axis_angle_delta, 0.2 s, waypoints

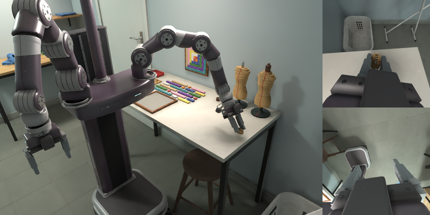R 307 -400 1005, 0 0 -100, 0 -100 0, 94. L 508 425 811, 65 -17 -74, -26 -97 -1, 29. Base. Camera 1003 -499 1514, -67 56 -49, 67 74 -6

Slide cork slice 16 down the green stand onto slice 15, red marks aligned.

right position: 0.0 0.0 0.0; rotation: 0.02 -1.00 -0.03 0.1
left position: -1.2 2.0 5.8; rotation: -0.62 -0.56 0.54 2.9; gripper: 1.9
base: 0.0 0.0 0.0
